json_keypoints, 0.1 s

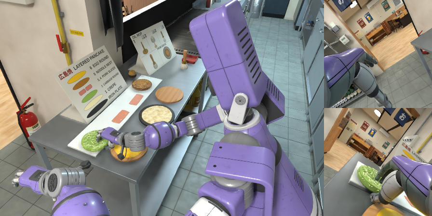R 643 -23 28, 53 -8 -84, 84 -12 54, 36, tips 15 22 124, 21 73 126, 4 73 126, -13 69 122. L 602 336 190, 34 0 -94, -94 0 -34, 96, tips 15 12 123, 21 -106 124, 4 -106 125, -13 -107 122. Base. Camera 97 573 824, 31 -74 -60, -92 -40 2
{"right": {"points": [579.7, -13.6, 129.8, 619.9, -19.8, 13.5, 666.7, -26.7, 43.5], "thumb": [15.3, 22.2, 124.2], "index": [21.0, 73.3, 125.7], "middle": [4.0, 73.1, 125.6], "ring": [-12.9, 69.2, 121.7]}, "left": {"points": [561.2, 336.3, 302.7, 547.4, 336.2, 170.1, 656.5, 335.8, 209.5], "thumb": [15.1, 12.0, 123.1], "index": [21.1, -105.7, 124.2], "middle": [4.0, -106.2, 125.3], "ring": [-12.5, -106.9, 121.6]}, "base": [0.0, 0.0, 0.000]}

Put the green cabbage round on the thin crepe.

{"right": {"points": [573.0, -13.0, 128.1, 625.4, -20.5, 17.8, 663.3, -26.2, 46.6], "thumb": [15.3, 24.4, 124.2], "index": [21.0, 67.3, 125.7], "middle": [4.1, 67.1, 125.6], "ring": [-12.9, 65.6, 121.7]}, "left": {"points": [561.2, 336.2, 302.7, 547.3, 336.2, 170.1, 656.4, 335.7, 209.5]}}
